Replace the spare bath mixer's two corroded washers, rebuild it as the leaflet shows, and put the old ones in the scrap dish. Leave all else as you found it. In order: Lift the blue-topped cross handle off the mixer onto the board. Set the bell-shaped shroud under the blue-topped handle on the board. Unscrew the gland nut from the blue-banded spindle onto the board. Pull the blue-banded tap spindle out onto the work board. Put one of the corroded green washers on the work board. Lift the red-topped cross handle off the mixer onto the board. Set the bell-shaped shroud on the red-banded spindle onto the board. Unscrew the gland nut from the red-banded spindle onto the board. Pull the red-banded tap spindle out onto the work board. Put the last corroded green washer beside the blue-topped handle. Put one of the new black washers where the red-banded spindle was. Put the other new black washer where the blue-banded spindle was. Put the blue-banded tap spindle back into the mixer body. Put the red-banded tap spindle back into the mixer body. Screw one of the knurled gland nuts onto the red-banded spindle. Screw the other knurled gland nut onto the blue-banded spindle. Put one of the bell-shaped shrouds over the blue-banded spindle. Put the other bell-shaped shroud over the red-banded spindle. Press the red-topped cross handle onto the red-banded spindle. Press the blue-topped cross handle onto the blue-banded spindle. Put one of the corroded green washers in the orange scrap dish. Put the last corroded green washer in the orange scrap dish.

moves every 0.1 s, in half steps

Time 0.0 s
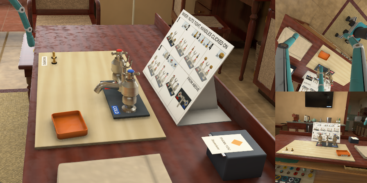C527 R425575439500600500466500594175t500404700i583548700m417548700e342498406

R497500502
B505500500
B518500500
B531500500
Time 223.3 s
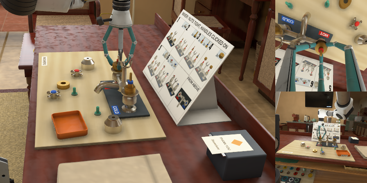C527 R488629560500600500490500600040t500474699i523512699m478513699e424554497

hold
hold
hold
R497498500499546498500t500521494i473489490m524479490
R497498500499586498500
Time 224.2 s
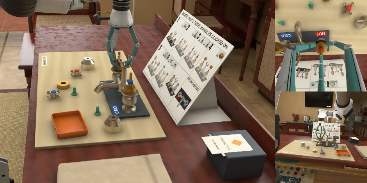C527 R488629560500600500531500595039t500474699i525509699m478513699e423556498

Ri468495490m522477490
R497498502500506500500
R497498502500530500500
R497498502500552500500i468496490m522477490
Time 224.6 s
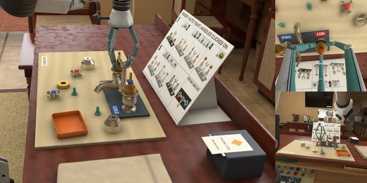C527 R488629560500600500539500592039t500474699i525509699m478513699e423556498

R497498502500546500500e495510506
Ri467498490m521475490
R497498502499510498500
Ri468500490m521472489
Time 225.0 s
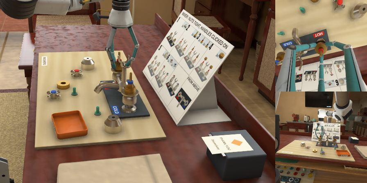C527 R487629560500600500552500585039t500474699i523508699m477515700e422557498

Ri468501490m521472489
Rt500515496i479495493m516478492
Rt500505499i492500498m506493498
Rt500499500i501500500m500501500
Rt500499500i501502500m499501500
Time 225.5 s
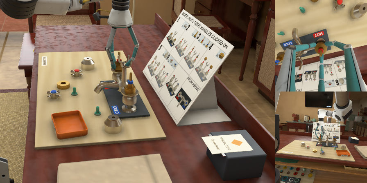C527 R488629560500600500553500585042t500473699i525508699m477516700e422557499

Rt500499500i501502500m498500500
R498500501500502500500t500498500i501502500m497500500
Rt500495500i504504500m495502500
Rt500495500i503507500m496501500
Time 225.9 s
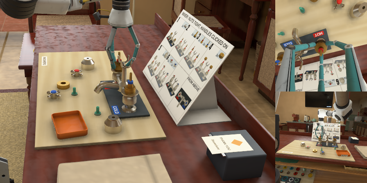C527 R488628560500600500554500584048t500470699i527510699m474517700e422557499

Rt500497500
R497500500
Ri500501500
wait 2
R496480501
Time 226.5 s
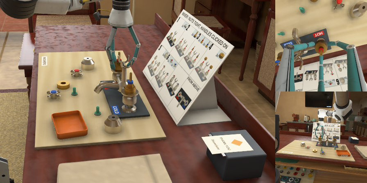C527 R488628560500600500554500584055t500466699i530516699m471517700e422557499

R496456501
R498426501
R494414502500498500500
R477422499500484500500
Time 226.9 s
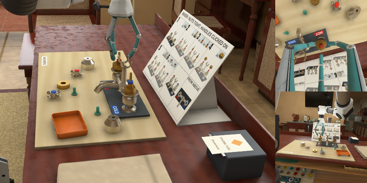C527 R488618560500600500554500584055t500466699i530516699m471517700e424554497

R453446496500468500500
R421478492500458500500
R395504491501456502500
R383526490500454503500
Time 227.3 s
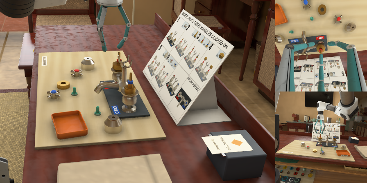C527 R476611559501600500534499594055t500466699i530516699m471517700e422555488

R381538488500454503500
R383550490498454501500
R385556490498456501500
R391564491500454503500
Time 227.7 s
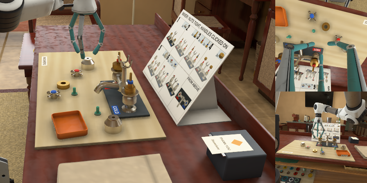C527 R456619556501600500506500600055t500466699i530516699m471517700e416561478

R399570493500454503500
R419572493501454502500
R438568495501454502500
R463554497500454500500
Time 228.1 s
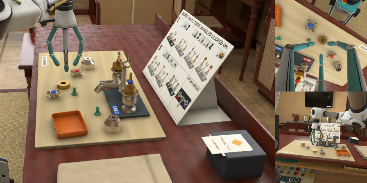C527 R440632555500600500477500597055t500466699i530516699m471517700e410566471

R480540499500458500500
R493522500500472500500
hold
R498504501500496500500
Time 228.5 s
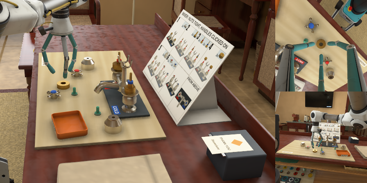C527 R438637555500600500458500591055t500466699i530516699m471517700e409566470

hold
hold
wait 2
R497520500
R497540500
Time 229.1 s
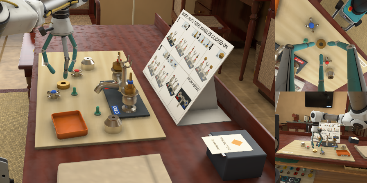C527 R438637555500600500458500591055t500466699i530516699m471517700e409567470

R496554501
R497554502
R497546502
R498534501
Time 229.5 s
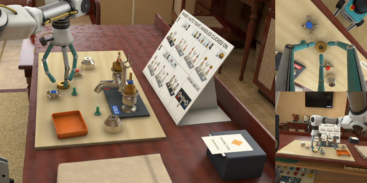C527 R438647555500600500458500591055t500466699i530516699m471517700e407570471

hold
R497508500
hold
Rt500502500i498500500m503498499
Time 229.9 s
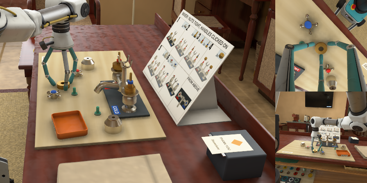C527 R438649555500600500458500591055t500467699i530516699m471517700e406570471

Rt500504500i496499500m505496499
hold
Rt500504500i497498500m504497500
Rt500504500i497498500m500500501
Rt500504500i497498500m499501500
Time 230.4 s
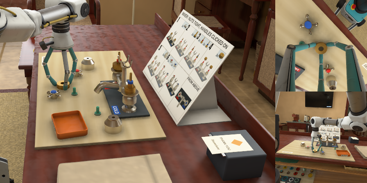C527 R438649554500600500458500591044t500472699i524514699m475515700e406570471

Rt500499501i497498501
Rt500501500i500499500m502499499
Rt500506498i494496498m509495498
Rt500512497i487492496m515491496
Rt500514496i483490495m519489495
hold
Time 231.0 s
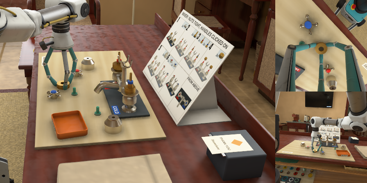C527 R438649554500600500458500591041t500474699i523513699m477514699e406570471

hold
R498496501
R498488501500498500500
R503464498500484500500
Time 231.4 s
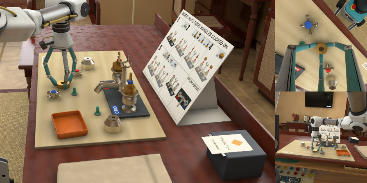C527 R438648555500600500458500591040t500474699i523513699m477514699e406570471

R510442493500468500500
R529418482500458500500
R545406473500454500500
R561404462498454501500i483491495m517488494
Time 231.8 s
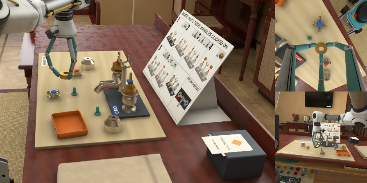C527 R443635552500600501439500579040t500474699i523513699m477514699e410563468

R569410456498454501500
R577418450498456501500
R582424447500454500500
R586430444500454500500
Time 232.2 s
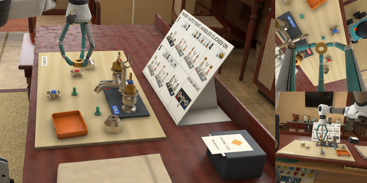C527 R456620543499600500419500559040t500474699i523513699m477514699e415553465

R588436445499454498500
R592442443499454498500
R593448441499454498500
R595454438500454500500
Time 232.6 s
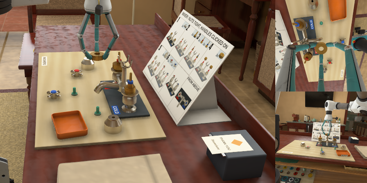C527 R473609533500600500406500533040t500474699i523513699m477514699e418545463

R597464436499454498500
R600480437499454498500
R597500439500454497500
R577530450500454497500
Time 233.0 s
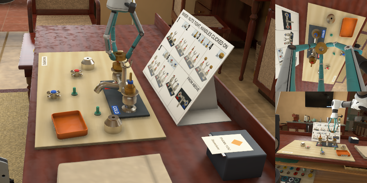C527 R492605521499600500400499505040t500474699i523513699m477514699e422539466

R555558464500458497500
R528574480499470498500
R510576493
R500560500
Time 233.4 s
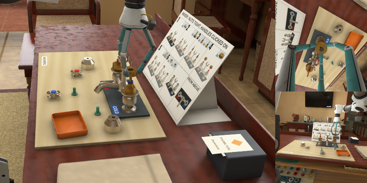C527 R499617516499600500401499485040t500474699i523513699m477514699e423541470

R498540501
R497522502
hold
hold
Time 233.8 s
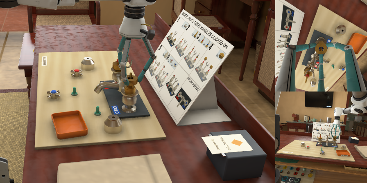C527 R500622516500600500401500485040t500474699i523513699m477514699e422543471

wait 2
R497500500
R497502500
R497506500
R498508501
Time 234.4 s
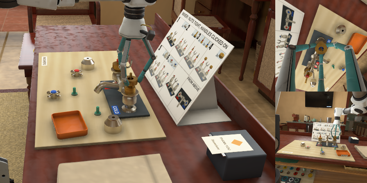C527 R500623516500600500401500485040t500474699i523513699m477514699e422543471

R497510502
R497510502t500511497i484491495m518488493
hold
hold
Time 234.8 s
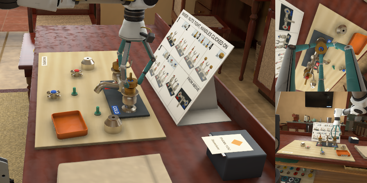C527 R500625516500600500401500485040t500473699i523513699m477513699e422544471

hold
R498504501
R498510501
R498512501
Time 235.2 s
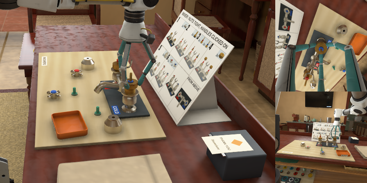C527 R500626516500600500401500485040t500473699i523513699m477513699e422544472

R496512501
R496512501
R496510501
R497508500
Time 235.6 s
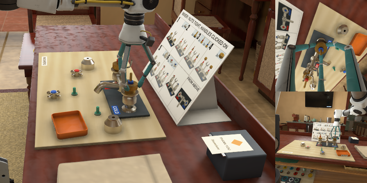C527 R500627516500600500401500485040t500473699i523512699m478513698e422545472

hold
hold
hold
R497506500499540498500
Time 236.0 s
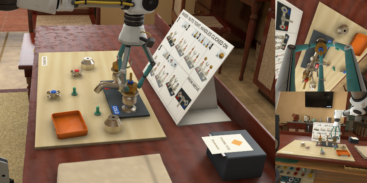C527 R500628516500600500401500486040t500473699i523513699m477514698e422545472

R498500501499582498500
R498500501500612500500
R498500501500618500500
R498500501500618500500
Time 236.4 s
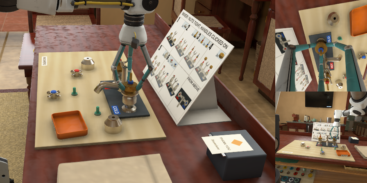C527 R500628516500600500409500541040t500474698i523513699m477514698e422546473

R498500501499618498500
R498500501499620498500
R497500500500620500500
R497500500502620499500e497514507
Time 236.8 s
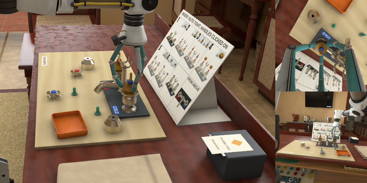C527 R500628517500600500469500595040t500474699i523512699m478514698e421547473

R497500500500618500500i483493496m517487495
R497500500499618498500
R498500501499620498500
R498500501499620498500
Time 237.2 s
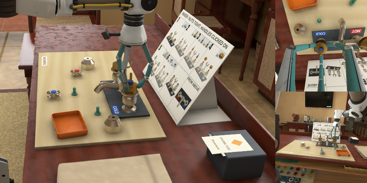C527 R500628517500600500541500591040t500473699i523513699m478514699e421549474

R497500500500612500500
R497500500500578500500i482493495m516486494
R497500500500540500500
hold
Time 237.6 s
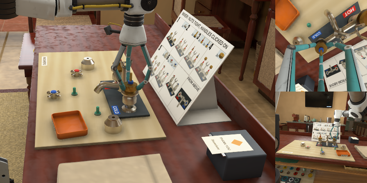C527 R500628516500600500576500565040t500473699i523513699m478513699e420550474

hold
hold
Rt500509499i487495497m512490496
R497500500500490500500t500503500i496498499m504497499
R497502500500454500500t500499500i501500500m499500500
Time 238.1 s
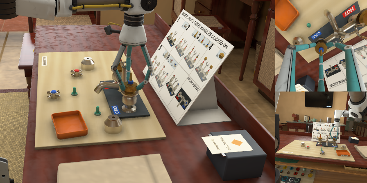C527 R500628517500600500575500566041t500473699i523513699m477513699e420550474

R497502500500414500500t500499499i501501500m499501500
R498502501500386500500t500498499i502500500m499501500
R497500502500376500500t500497500i501500500m498502500
R497498502499374498500t500498500i502500500
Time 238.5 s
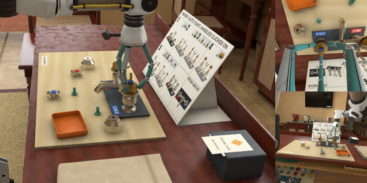C527 R500628516500600500525500597046t500470698i526515699m475515699e421549474

R497498502499374498500
R498500501500374500500t500499500i502501500m499501500
R497500502500374500500t500499501m499501500
R498498501500374500500t500498501m498501500
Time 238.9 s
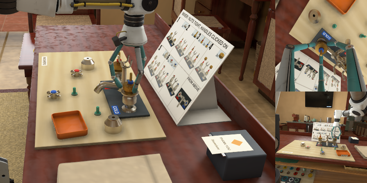C527 R500628516500600500449500586050t500469699i528515699m473516699e421547473

R496500501500374500500i500501500
R497500502500374500500
R497500502500374500500
R497500502500372500500
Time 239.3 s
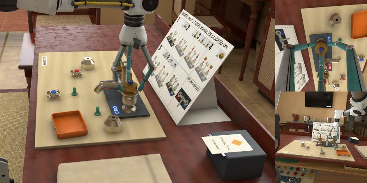C527 R500628516500600500403500525052t500468699i528516699m472516699e422545473

R497498500500372500500
R497500500500374500500
R497500502500374500500m500501501
R497500502500374500500e500500503
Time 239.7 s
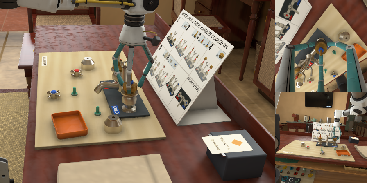C527 R500628516500600500414500449052t500468699i528516699m472516699e422544472

R497500500500374500500
R496500501502374499500
R497500500502374499500
R498498501500372500500
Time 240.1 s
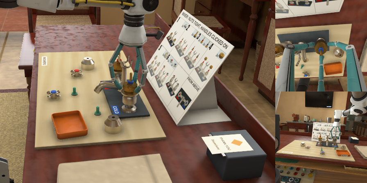C527 R500628516500600500475500403052t500468699i528516699m472517700e422543472

R498498501500378500500
R497500502500402500500
R494504502500430500500t500503500i498499500m503498500
R494504502500462500500t500505500i496497500m505497500
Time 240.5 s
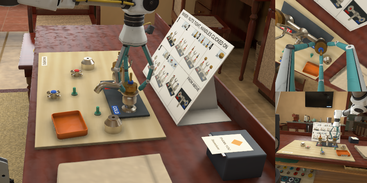C527 R500628516500600500538500407051t500468699i528516699m473516700e423542472

hold
Rt500505500i496498500m505497500
Rt500499500i500500501m505497500
Rt500505499i494496499m507496498
Rt500510497i487492496m513492496
Rt500515496i481489494m517490494
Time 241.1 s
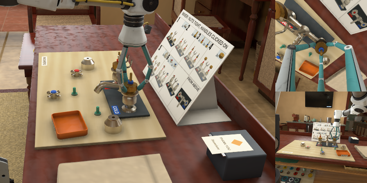C527 R499629516500600500544500410041t500472699i524514700m478513700e423542472

R497498502500508500500m517490494
R497498502500546500500
R498498501500588500500
R498498501499618498500
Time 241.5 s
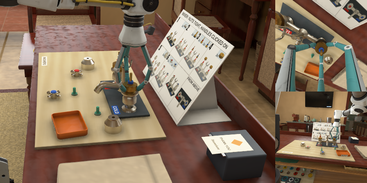C527 R499629516499600500521500402040t500473699i524513700m478513700e423543472

R498498501499628498500
R498498501499630498500
R498498501500630500500
R498498501500630500500
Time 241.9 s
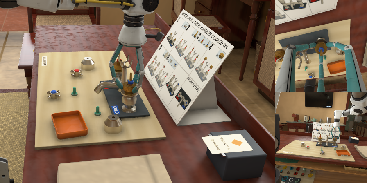C527 R499629517500600500445500416040t500473699i523514700m478513700e422544472

R497498500499632498500
R497498500499632498500
R497498500499632498500e496514505
R497498500500630500500
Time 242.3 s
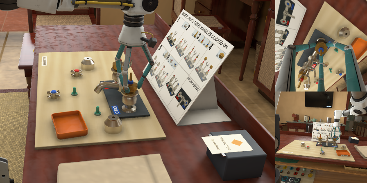C527 R500629517500600500402500483040t500473699i523514700m478513700e422545472

R497498500500630500500
R497498500500630500500
R497498500500632500500
R496498501500632500500
